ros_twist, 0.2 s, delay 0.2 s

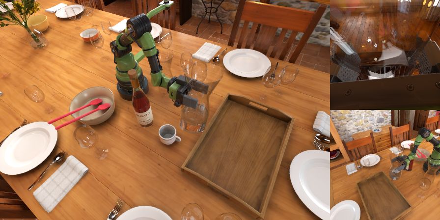R 436 -63 1030, 100 4 0, -4 98 -17, 84. Camera 608 -468 1519, -39 47 -79, 82 56 -8

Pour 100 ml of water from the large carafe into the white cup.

twist: {linear: {x: 0.021, y: -0.153, z: 0.020}, angular: {x: -0.53, y: 0.01, z: 0.07}}
gripper: {position: 0.074}
